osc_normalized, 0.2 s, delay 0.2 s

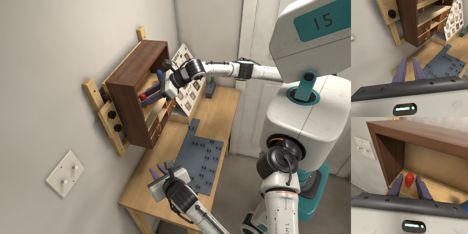R 595 255 458, 69 54 -48, 61 -79 -2, 44. L 417 408 309, 79 -30 -53, -36 -93 0, 22. Base. Camera 13 678 1040, 49 -51 -70, -79 -60 -11

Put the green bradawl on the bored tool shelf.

[-0.046, -0.030, 0.025, 0.000, 0.000, 0.000, 0.31, 0.000, 0.000, 0.000, 0.000, 0.000, 0.000, 0.65, 0.000, 0.000, 0.000]
